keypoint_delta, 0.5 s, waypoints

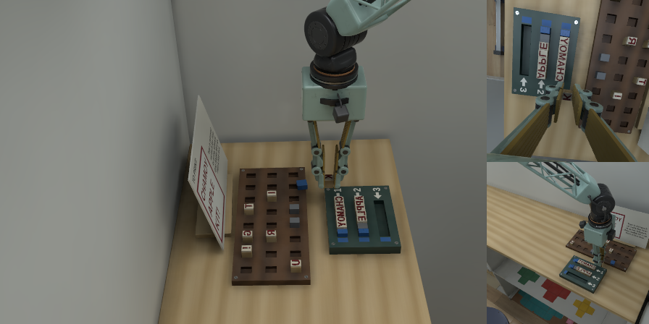R 126 887 1116, -2 100 1, -100 -2 4, 19. Base. Camera 1850, -4 60 80, 100 6 0

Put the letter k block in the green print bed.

R594501467496499497512501497 B500500500
